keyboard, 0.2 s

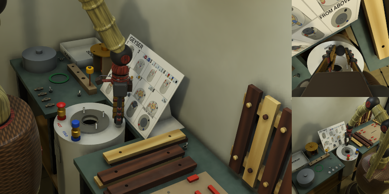R -45 919 1286, 0 100 -1, 10 -1 -100, 32. Base. Camera 986, 4 54 84, 100 -7 0

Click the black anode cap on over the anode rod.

> f4 x9
